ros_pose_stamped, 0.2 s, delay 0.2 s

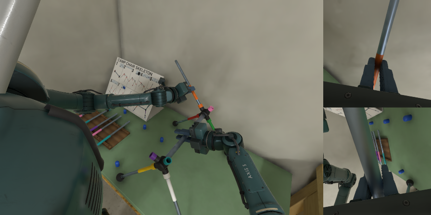R 485 52 215, -17 88 -44, 8 -43 -90, 18. L 678 164 302, 99 -4 -15, 11 -55 83, 11. Base. Camera 121 -186 677, 57 55 -61, 74 -67 8
right_pose: {position: {x: 0.4851, y: 0.0516, z: 0.2146}, orientation: {x: -0.844, y: -0.082, z: 0.051, w: 0.528}}
right_gripper: {position: 0.0183}
left_pose: {position: {x: 0.6781, y: 0.1643, z: 0.3021}, orientation: {x: 0.673, y: 0.349, z: 0.566, w: 0.322}}
left_gripper: {position: 0.0111}
base: {forward: 0.0000, left: 0.0000, turn_left: 0.000}

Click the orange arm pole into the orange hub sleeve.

right_pose: {position: {x: 0.4845, y: 0.0507, z: 0.2056}, orientation: {x: -0.844, y: -0.081, z: 0.053, w: 0.527}}
right_gripper: {position: 0.0002}
left_pose: {position: {x: 0.6779, y: 0.1581, z: 0.2986}, orientation: {x: 0.674, y: 0.349, z: 0.565, w: 0.324}}
left_gripper: {position: 0.0000}
base: {forward: -0.0001, left: 0.0000, turn_left: 0.000}
